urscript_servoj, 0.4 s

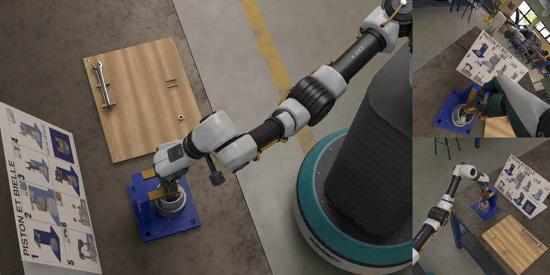R joints 81 3 42 -18 -86 29, 729 -324 231, 0 0 -100, 81 -59 0, 0, tips 5 39 125, 25 53 125, 7 45 70, -10 41 62, -21 40 56. Torso joints 271. Base. Camera 1172 132 1751, -34 -28 -90, -67 74 3
servoj([1.4195, 0.0581, 0.7355, -0.3198, -1.4985, 0.5049])
rq_move(255)
set_thumb([0.005, 0.039, 0.125])
set_index([0.025, 0.053, 0.125])
set_middle([0.007, 0.045, 0.070])
set_ring([-0.010, 0.041, 0.062])
set_little([-0.021, 0.040, 0.056])
set_torso([0.271])
set_base([0.000, 0.000, 0.0000])

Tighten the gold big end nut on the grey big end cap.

servoj([1.4202, 0.0581, 0.7329, -0.3198, -1.4969, 0.5053])
set_thumb([0.015, 0.043, 0.124])
set_index([0.020, 0.048, 0.122])
set_middle([0.007, 0.045, 0.069])
set_ring([-0.010, 0.041, 0.063])
set_little([-0.021, 0.040, 0.055])
set_base([0.000, 0.000, -0.0002])
